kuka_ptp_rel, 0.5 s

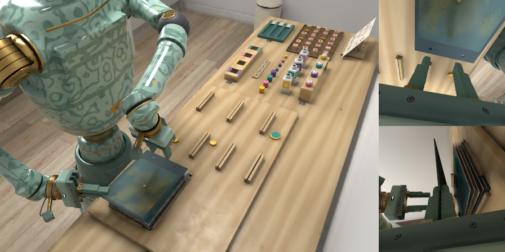R joints -39 19 14 123 138 -32 -16, 339 -277 90, 90 43 -4, -1 -8 -100, 2. L joints 101 -21 -105 60 135 -112 26, 425 -120 154, 0 25 -97, -100 0 0, 40. Torso joints 325. Base. Camera 820 -576 813, -39 61 -69, 86 52 -3

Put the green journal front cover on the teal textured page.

R: PTP_REL {A1 1.02, A2 -2.12, A3 -2.02, A4 -1.29, A5 -1.28, A6 -0.37, A7 -1.56}
R: GRIP(0.5)
